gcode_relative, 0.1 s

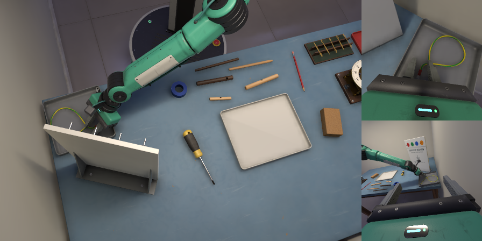R 438 -403 304, 74 65 -18, 66 -75 -4, 110. L 780 -90 26, 51 -36 -78, -57 -82 1, 29. Camera 1024 225 1039, -34 -4 -94, -31 95 7

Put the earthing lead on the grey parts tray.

T2 G91 G1 X0.0 Y0.0 Z0.0 A0.0 B0.0 C0.0 S36.7
